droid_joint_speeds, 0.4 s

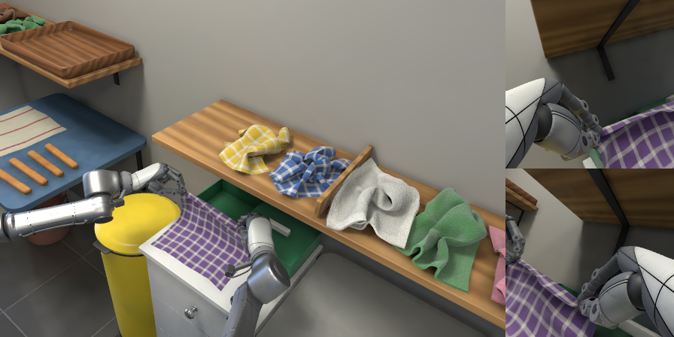R joints 48 31 -65 54 13 26 62, 804 -69 845, 32 67 -67, 60 40 69, 0, tips 18 48 133, 26 59 136, 7 54 134, -11 47 60. L joints 22 23 -27 86 3 -15 44, 769 163 857, 59 -42 -69, -74 6 -67, 0, tips 18 -49 132, 26 -57 135, 5 -54 134, -11 -46 61. Torso joints 725. Base. Camera 211 -571 1637, 62 51 -60, 67 -74 7

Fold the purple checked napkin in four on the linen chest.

[0.00, -0.01, -0.01, -0.02, 0.00, 0.01, 0.00, 1.00, 0.000, 0.000, 0.000, 0.000, 0.000, 0.000, 0.000, 0.000, 0.000, 0.000, 0.000, 0.000, 0.01, -0.01, 0.00, -0.02, 0.00, 0.01, 0.00, 1.00, 0.000, 0.000, 0.000, 0.000, 0.000, 0.000, 0.000, 0.000, 0.000, 0.000, 0.000, 0.000, 0.000, 0.000, 0.000, 0.000]
